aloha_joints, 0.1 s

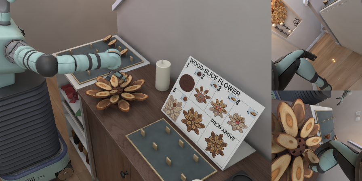R joints 50 110 -49 97 -57 60 49, 497 -468 923, 52 -18 -83, -2 97 -23, 25, tips 12 18 104, 19 56 105, 3 56 105. L joints -53 31 54 134 101 -68 -4, 179 491 809, 0 0 -100, -100 0 0, 81, tips 13 10 103, 18 -89 104, 3 -90 105. Torso joints 162. Base. Camera -70 -1558 1816, 40 68 -62, 86 -51 -1
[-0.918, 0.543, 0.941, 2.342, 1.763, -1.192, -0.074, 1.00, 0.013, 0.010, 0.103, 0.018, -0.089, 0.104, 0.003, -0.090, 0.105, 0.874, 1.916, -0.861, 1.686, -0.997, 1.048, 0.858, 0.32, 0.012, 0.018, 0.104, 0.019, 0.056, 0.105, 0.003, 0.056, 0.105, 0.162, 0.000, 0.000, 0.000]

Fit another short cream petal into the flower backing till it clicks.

[-0.918, 0.543, 0.941, 2.342, 1.763, -1.192, -0.073, 1.00, 0.013, 0.010, 0.103, 0.018, -0.089, 0.104, 0.003, -0.090, 0.105, 0.865, 1.892, -0.867, 1.674, -0.998, 1.046, 0.818, 0.13, 0.014, 0.045, 0.095, 0.017, 0.039, 0.098, 0.003, 0.048, 0.102, 0.162, 0.000, 0.000, 0.000]
